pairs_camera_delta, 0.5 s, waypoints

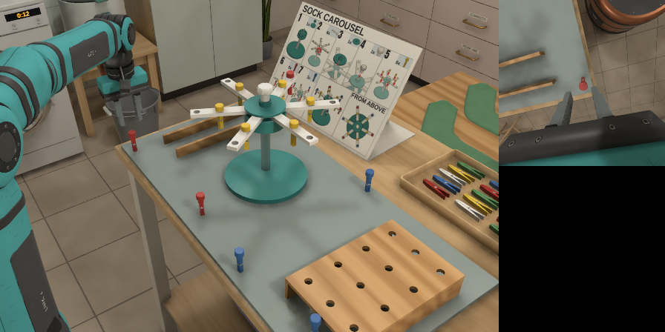R -299 -121 1313, 3 79 61, -85 34 -40, 35. Camera 807, -3 -79 -61

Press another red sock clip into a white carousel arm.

position x=-2 y=+10 z=+7 rotation rx=+0.1 ry=-0.2 rz=+0.2
